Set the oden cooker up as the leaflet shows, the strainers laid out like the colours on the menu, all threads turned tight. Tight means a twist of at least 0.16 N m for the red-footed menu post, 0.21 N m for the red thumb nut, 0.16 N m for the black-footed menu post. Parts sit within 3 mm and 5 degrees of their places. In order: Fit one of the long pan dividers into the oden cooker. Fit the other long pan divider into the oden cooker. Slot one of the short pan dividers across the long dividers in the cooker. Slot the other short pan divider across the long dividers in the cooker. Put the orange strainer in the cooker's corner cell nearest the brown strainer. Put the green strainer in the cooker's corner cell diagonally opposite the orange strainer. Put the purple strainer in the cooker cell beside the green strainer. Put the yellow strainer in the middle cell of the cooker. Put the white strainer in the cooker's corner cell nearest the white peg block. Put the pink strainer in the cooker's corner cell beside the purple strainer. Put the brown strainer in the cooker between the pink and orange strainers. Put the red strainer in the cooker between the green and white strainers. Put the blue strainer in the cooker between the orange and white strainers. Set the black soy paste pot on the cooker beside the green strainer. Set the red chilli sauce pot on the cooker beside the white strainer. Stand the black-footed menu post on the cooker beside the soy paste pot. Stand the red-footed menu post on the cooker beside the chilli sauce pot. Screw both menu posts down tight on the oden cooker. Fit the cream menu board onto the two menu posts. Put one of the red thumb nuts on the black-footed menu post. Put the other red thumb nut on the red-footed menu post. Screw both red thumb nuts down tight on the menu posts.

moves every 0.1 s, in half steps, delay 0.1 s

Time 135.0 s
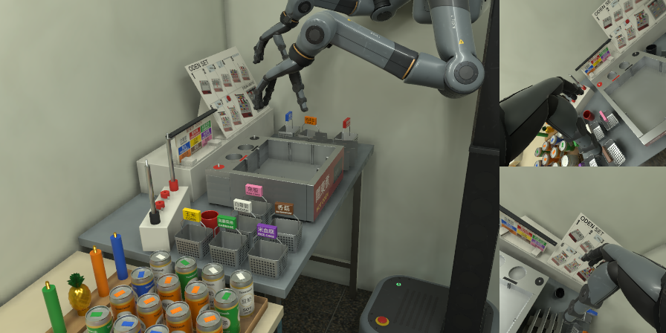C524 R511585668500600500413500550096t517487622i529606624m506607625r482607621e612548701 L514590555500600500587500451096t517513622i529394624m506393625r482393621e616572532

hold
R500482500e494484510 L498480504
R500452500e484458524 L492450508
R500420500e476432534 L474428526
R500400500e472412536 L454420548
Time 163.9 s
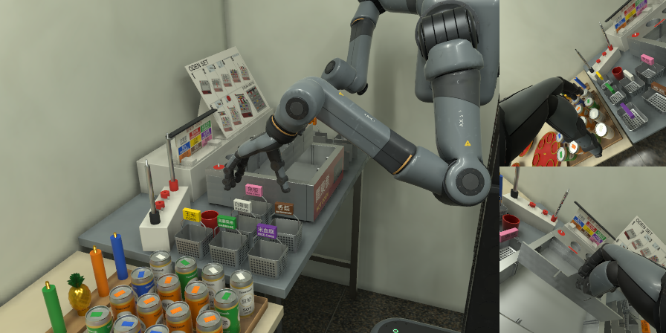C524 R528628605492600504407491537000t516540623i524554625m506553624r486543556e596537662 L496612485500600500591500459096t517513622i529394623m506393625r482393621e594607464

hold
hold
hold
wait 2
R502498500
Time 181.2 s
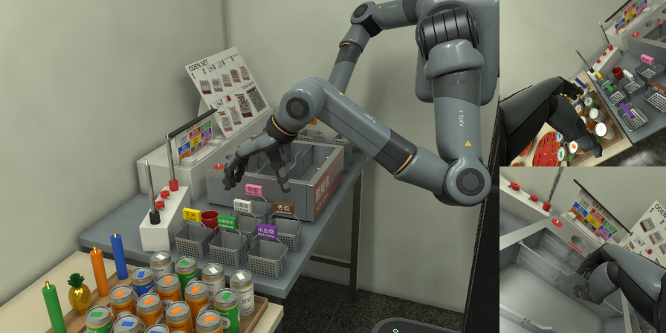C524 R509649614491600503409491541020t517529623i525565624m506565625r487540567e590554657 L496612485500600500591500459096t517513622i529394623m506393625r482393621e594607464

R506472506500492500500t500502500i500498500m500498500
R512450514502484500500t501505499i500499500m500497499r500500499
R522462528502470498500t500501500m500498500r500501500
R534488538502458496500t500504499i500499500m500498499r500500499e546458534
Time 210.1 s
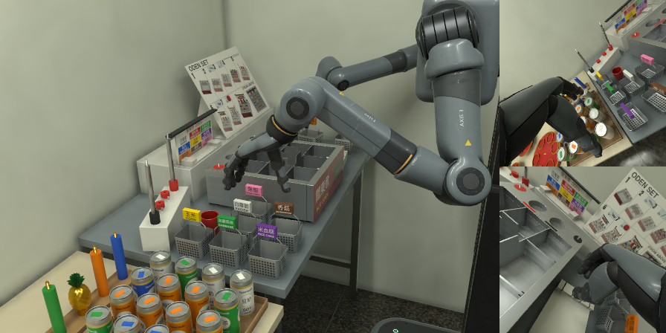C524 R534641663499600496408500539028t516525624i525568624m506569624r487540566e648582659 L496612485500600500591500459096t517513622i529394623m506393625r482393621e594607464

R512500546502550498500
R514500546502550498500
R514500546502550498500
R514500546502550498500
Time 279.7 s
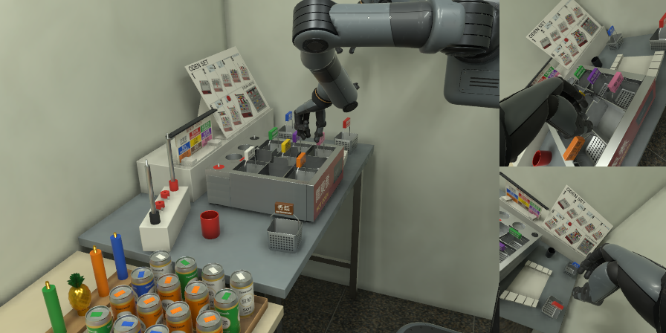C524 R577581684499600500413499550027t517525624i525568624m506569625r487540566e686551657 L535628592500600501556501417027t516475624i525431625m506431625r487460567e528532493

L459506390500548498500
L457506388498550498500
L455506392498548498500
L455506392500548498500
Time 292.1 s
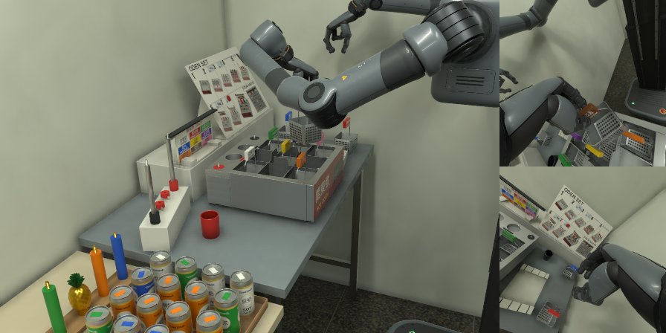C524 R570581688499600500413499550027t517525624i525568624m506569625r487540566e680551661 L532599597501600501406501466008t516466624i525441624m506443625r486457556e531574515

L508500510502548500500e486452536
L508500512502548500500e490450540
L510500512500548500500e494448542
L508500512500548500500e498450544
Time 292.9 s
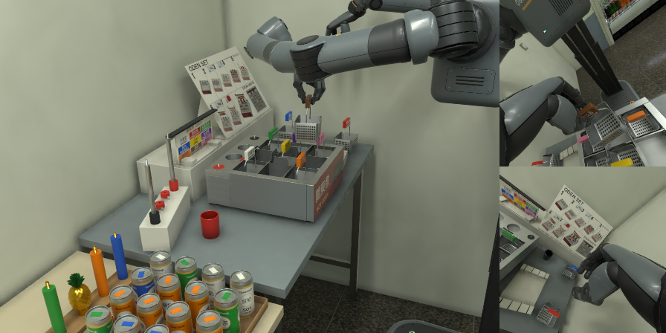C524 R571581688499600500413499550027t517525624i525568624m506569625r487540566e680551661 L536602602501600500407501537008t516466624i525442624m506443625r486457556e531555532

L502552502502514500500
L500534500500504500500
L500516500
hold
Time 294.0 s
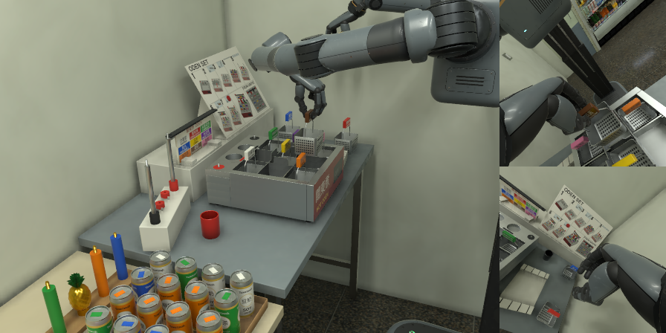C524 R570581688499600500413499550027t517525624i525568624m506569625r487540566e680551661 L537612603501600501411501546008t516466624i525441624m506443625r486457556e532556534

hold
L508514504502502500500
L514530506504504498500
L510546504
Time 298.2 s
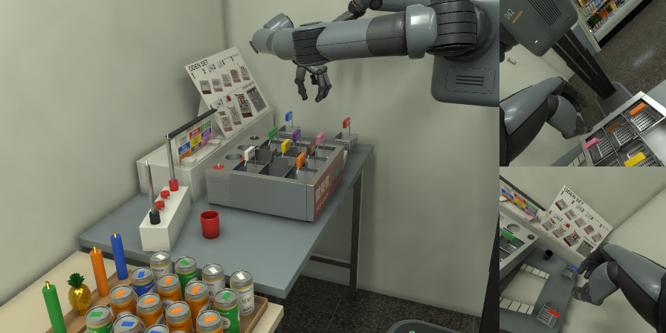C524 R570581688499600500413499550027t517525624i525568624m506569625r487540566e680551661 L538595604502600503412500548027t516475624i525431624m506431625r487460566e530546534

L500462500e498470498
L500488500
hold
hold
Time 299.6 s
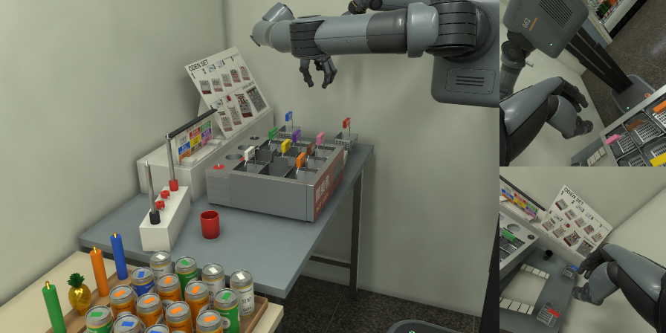C524 R570581688499600500413499550027t517525624i525568624m506569625r487540566e680552661 L545590612515597521408505540027t516475624i525431624m506431625r487460566e528546531

L534480542534476472500e490526468
L532470544536472470500e490526460
L528458546536468466500e492530458
L522446546536462462500e492534456
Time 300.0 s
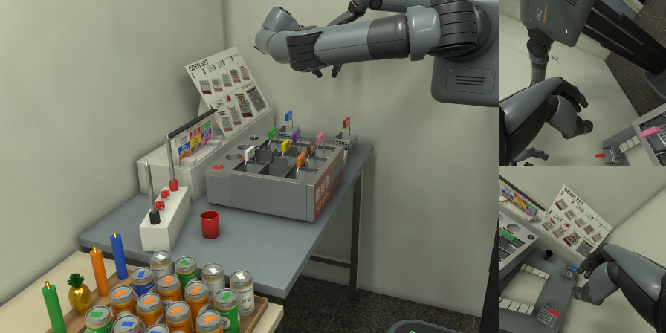C524 R570581688499600500413499550027t517525624i525568624m506569625r487540566e680551661 L553582622529582549405519524027t516475624i525431624m506431625r487460566e526552523

L508434544536456458500e494538450
L492426540534452454500e496538446
L474420532530448452500e500540444
L458420520524444452500e502540442
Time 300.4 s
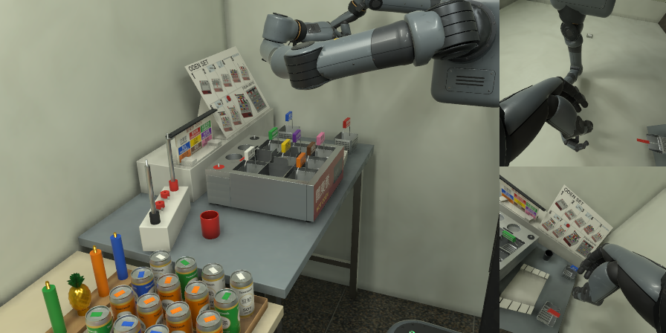C524 R570581688499600500413499550027t517525624i525568624m506569625r487540566e680551661 L552566632529557576412548498027t517475624i525431624m506431625r487460566e525559512

L440424510520442448500e504536436
L426436498514442446500e508536436
L414452486506440444500e512538436
L408472475500440444500e516536434
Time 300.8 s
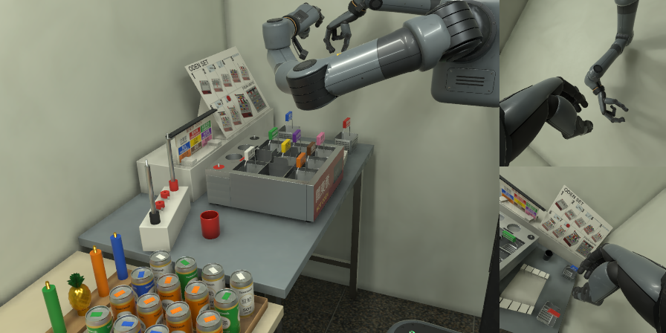C524 R570581688499600500413499550027t517525624i525568624m506569625r487540566e680551661 L535551632511541590446579471027t517475624i525431624m506431625r487460566e526567499

L406490463492442444500e518530434
L404502453486444444500e520526436
L406510443484446442500e520520440
L416520434480452444500e522516442
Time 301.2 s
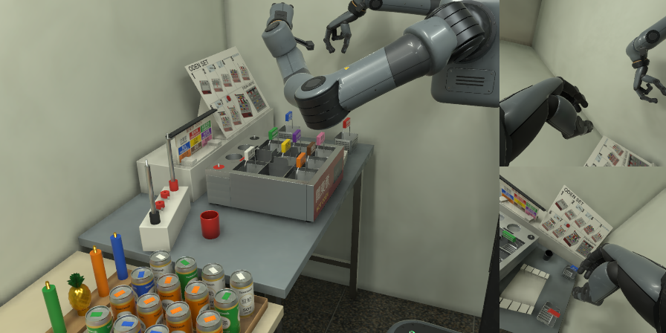C524 R570581688499600500413499550027t517525624i525568624m506569625r487540566e680551661 L514551622493550587499587450027t517475624i525431624m506431625r487460566e530571485

L432534428476456444500e522512444
L456552422468462446500e522508446
L474558418466466450500e522504448
L496562420464472454500e520498452
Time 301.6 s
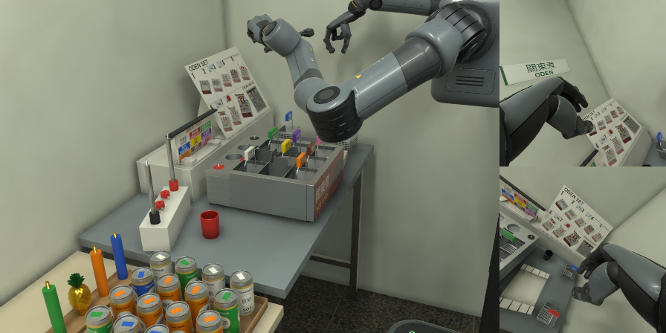C524 R570581688499600500413499550027t517525624i525568624m506569625r487540566e680551661 L503561605494570571547565440027t517475624i525431624m506431625r487460566e535573472

L508564416460476458500e520496456
L505560406458476466500e522492454
L485548388458474480500e526488450
L463532374458476492500e528486448
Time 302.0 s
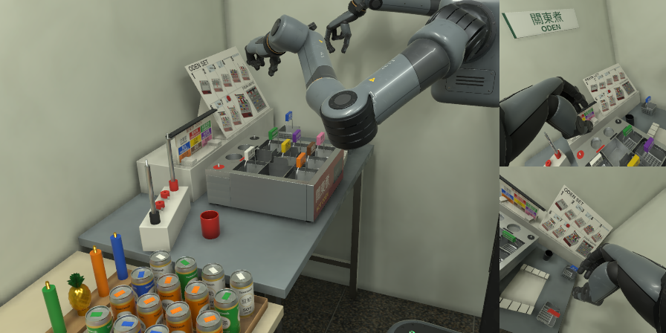C524 R571581688499600500413499550027t517525624i525568624m506569625r487540566e680551661 L502575583502588548572532438027t517475624i525431624m506431625r487460566e540572462

L459522370458478496500e526482452
L469514378462480498500e524480458
L479508392464484498500e522480462
L487504406468488498500e520482468
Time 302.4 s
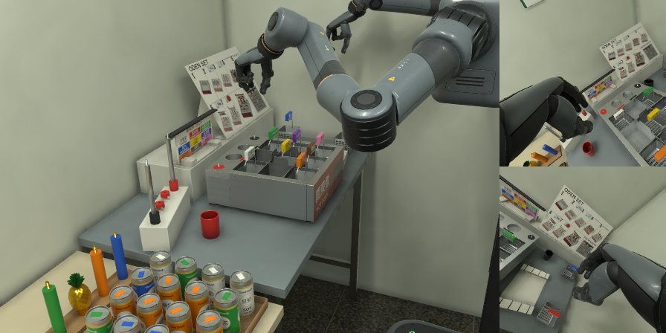C524 R570581688499600500413499550027t517525624i525568624m506569625r487540566e680551661 L495579555499598521582513444027t517475624i525431624m506431625r487460566e546568452

L496500420472490498500e516484476
L500500432476492498500e512484482
L500498448482496498500e510486486
L500498464486498498500e506490490
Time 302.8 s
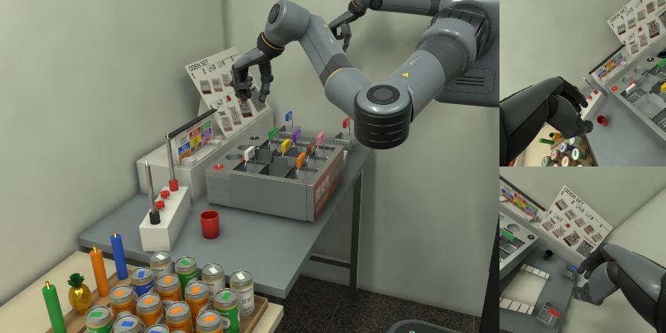C524 R571581688499600500413499550027t517525624i525568624m506569625r487540566e680551661 L495579540500600504585502448027t517475624i525431624m506431625r487460566e549565447

L500498478490498500500
hold
hold
L500500500
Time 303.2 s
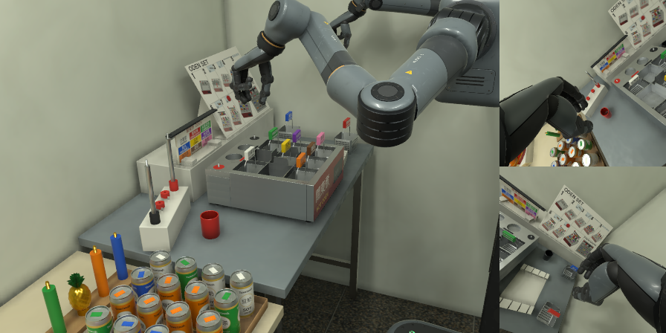C524 R570581688499600500413499550027t517525624i525568624m506569625r487540566e680551661 L495579537500600500586500448027t517475624i525431624m506431625r487460566e550564446

hold
R502504502
R510522508
R518548516
R524586522
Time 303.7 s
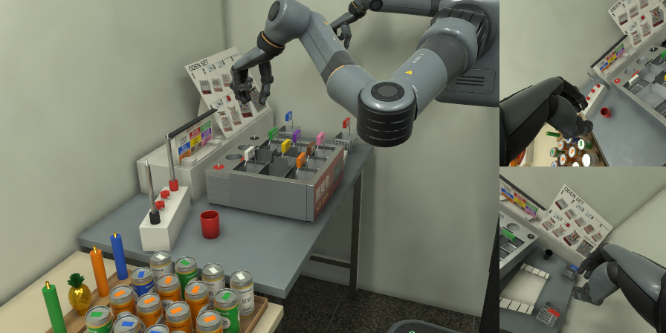C524 R572585689500600500413499550027t517525624i525568624m506569625r487540566e682553659 L495579537500600500586500448027t517475624i525431624m506431625r487460566e550564446

R528614526500502500500
R530626526
R528626526
R528626526500502500500
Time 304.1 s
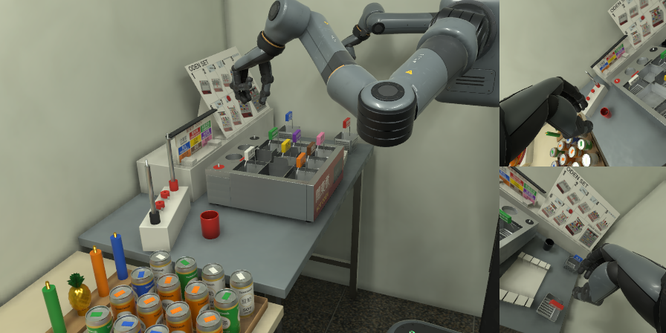C524 R578609694500600500414500550027t517525624i525568624m506569625r487540566e686563655 L495579537500600500586500448027t517475624i525431624m506431625r487460566e550564446

R526624524
R520616518
R514602510
R506572504
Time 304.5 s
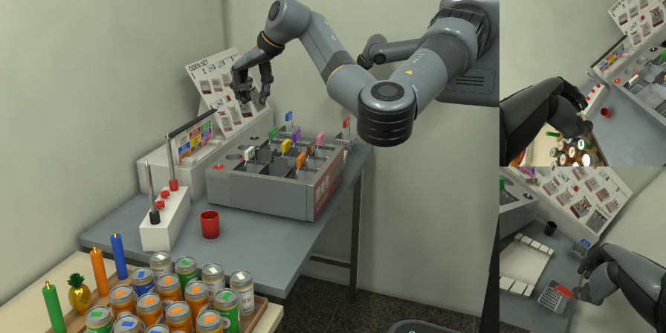C524 R583636699500600500414500551027t517525624i525568624m506569625r487540566e685574651 L495579537500600500586500448027t517475624i525431624m506431625r487460566e550564446

R502540502
R500516500
hold
hold
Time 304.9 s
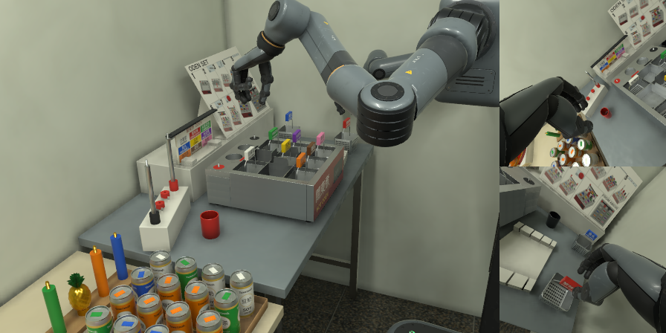C524 R583644699500600500414500551027t517525624i525568624m506569625r487540566e684577650 L495579537500600500586500448027t517475624i525431624m506431625r487460566e550564446

R498520498
R496540498t500503500i500498500m500497500
R498546498t500505500i500496500m500495500
R500540500m500495500
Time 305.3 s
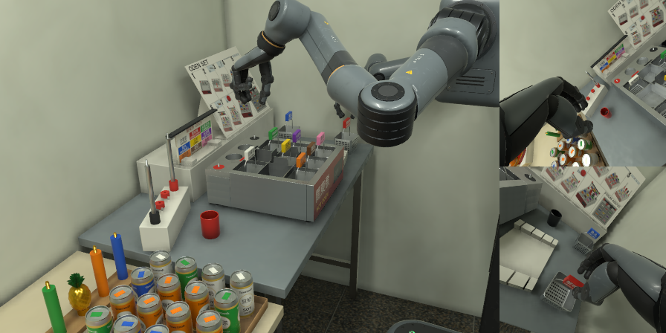C524 R582649699500600500414500551024t517526624i525567624m506567625r487540566e682581648 L495579537500600500586500448027t517475624i525431624m506431625r487460566e550564446

R500524498t500504500i500496500m500495500
Rt500504500i500496500m500495500
Rt500504500i500496500m500495500
Rt500504500i500496500m500494500
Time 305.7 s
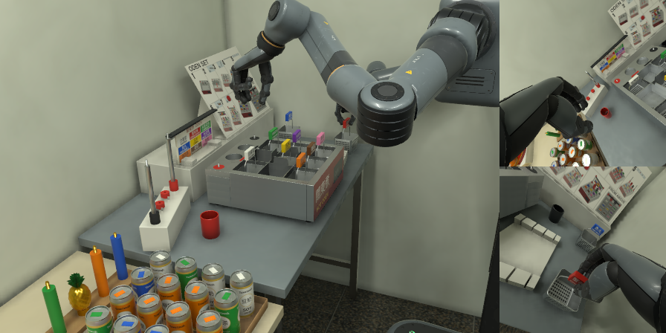C524 R582654698500600500414500551013t517532624i525562624m506561625r487540566e681582648 L495579537500600500586500448027t517475624i525431624m506431625r487460566e550564446

Rt499500500i500496500m500499500
Rt500499500i500495500
Rt500504499i500499500m500497499
Rt501511497i500498499m500494498r500500499
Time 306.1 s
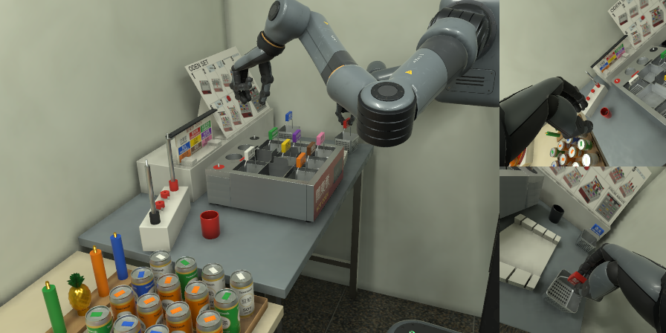C524 R582654698500600500414500551011t517531624i525558625m506559625r487540566e681582648 L495579537500600500586500448027t517475624i525431624m506431625r487460566e550564446

R500494500t502517495i500496498m500492497r500500497
R500464502t502517494i499494497m500491496
R500426500t501516495i499492497r500500497
R500394500r500500497
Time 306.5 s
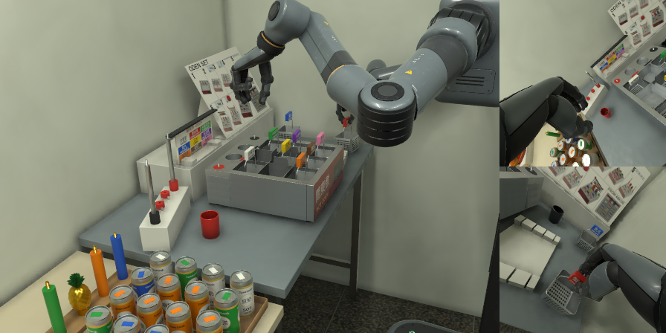C524 R582648699500600500414499551008t517534623i525560624m506558625r487540564e684578649 L495579537500600500586500448027t517475624i525431624m506431625r487460566e550564446

R500376498r500500497e522430526
R496366496r500500497
R492372492
R476376478r500501497
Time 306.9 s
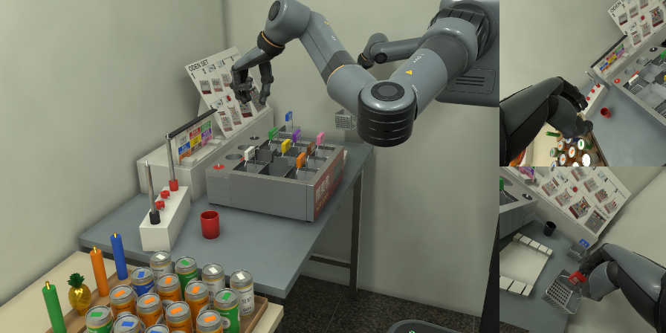C524 R582622698499600501414499551008t517534623i525559624m506558625r487540560e688564654 L495579537500600500586500448027t517475624i525431624m506431625r487460566e550564446

R458392458500498498500
R436424436500496500500
R418454420500496500500r500501499
R410480415500496500500
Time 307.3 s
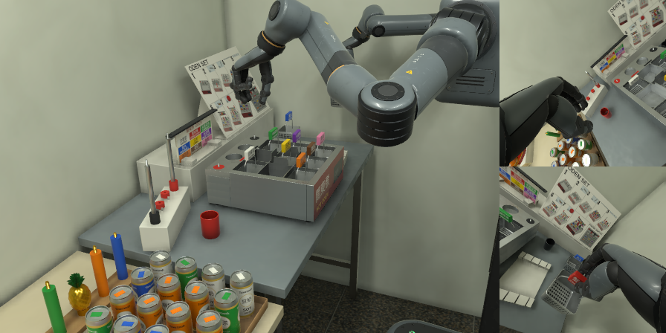C524 R571601687500600501413499549008t517534623i525559624m506558625r487541557e680560659 L495579537500600500586500448027t517475624i525431624m506431625r487460566e550564446

R405494413500496502500
R405500411498496502500
R407500413500496502500
R407500411500496502500
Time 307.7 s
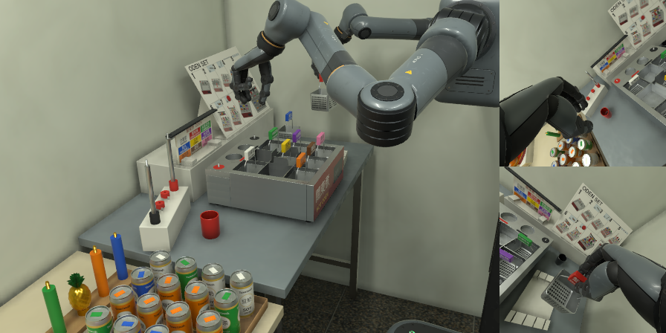C524 R550600668499600500412499547008t517534623i525559624m506558625r487542557e660569661 L495579537500600500586500448027t517475624i525431624m506431625r487460566e550564446

R407500409500496502500
R407498409500496502500
R407498411500496502500
R407500411500496502500
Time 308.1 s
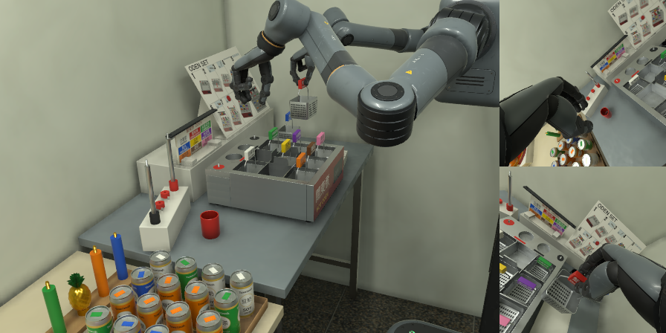C524 R530600648499600501410499544008t517534623i525559624m506558625r487542557e636575657 L495579537500600500586500448027t517475624i525431624m506431625r487460566e550564446

R407500411500496502500
R405500409500494502500
R411506413e408492453
R428534428500498502500
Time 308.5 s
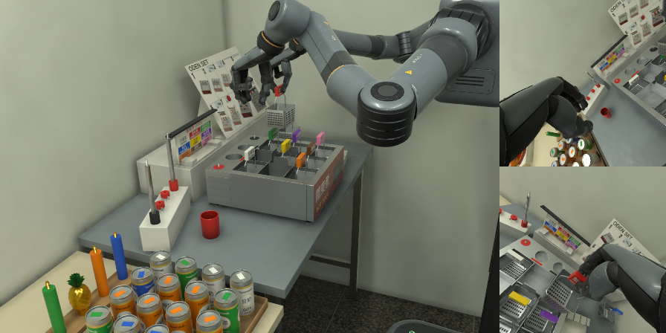C524 R509600628498600501409498541008t517534623i525559624m506558625r487542557e613575648 L495579537500600500586500448027t517475624i525431624m506431625r487460566e550564446

R448558450500498502500
R474558476
R494542494
R502522504
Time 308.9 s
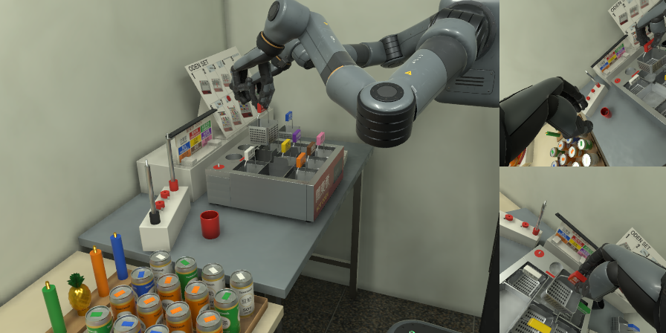C524 R499611618498600501408498540008t517534623i525559624m506558625r487542557e608578641 L495579537500600500586500448027t517475624i525431624m506431625r487460566e550564446

R502508504
hold
hold
hold
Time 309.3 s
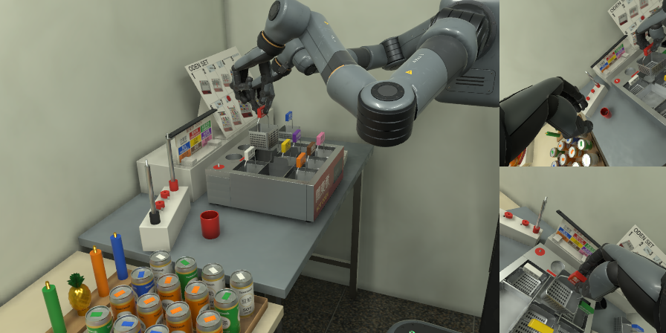C524 R500613618498600501408498540008t517534623i525559624m506558625r487542557e608579641 L495579537500600500586500448027t517475624i525431624m506431625r487460566e550564446

hold
hold
R496520500504494502500
R492544498506490502500
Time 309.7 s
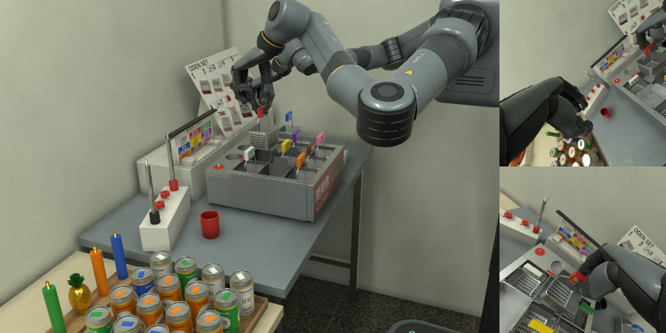C524 R499614618497600502408496538008t517534623i525559624m506558625r487542557e608579641 L495579537500600500586500448027t517475624i525431624m506431625r487460566e550564446

R494562498504492500500
R498572498t502515495m500490495r500501499
R502574500
R502574500500500502500e508518490
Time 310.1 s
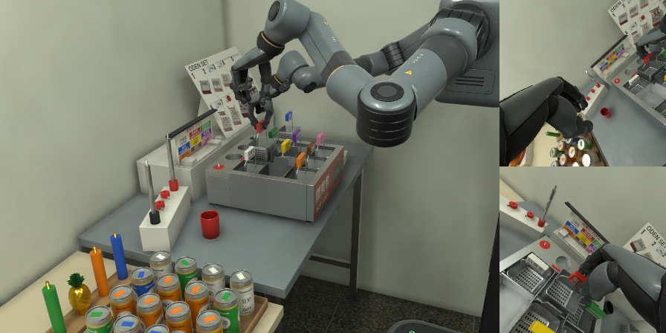C524 R498629618497600504406496535008t517534623i525559624m506557625r486543556e609584638 L495579537500600500586500448027t517475624i525431624m506431625r487460566e550564446

R502560500
R502542500
R502524500
hold
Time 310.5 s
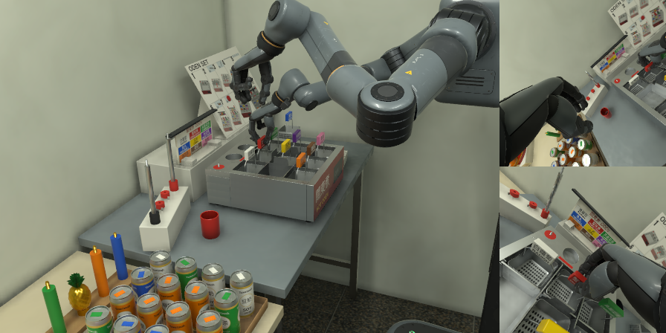C524 R498639618496600504406495535008t518534623i525559624m506557625r486543556e610586636 L495579537500600500586500448027t517475624i525431624m506431625r487460566e550564446

hold
Rt501511497i500494498m500493497
Rt500504499i500498499m500498499
Rt500499500i500501500m500501500
Rt500499500i500501500m500501500
Rt500498500i500502500m500502500
Rt500498500i500502500m500502500
Rt500494500i501505500m500507500r500499502
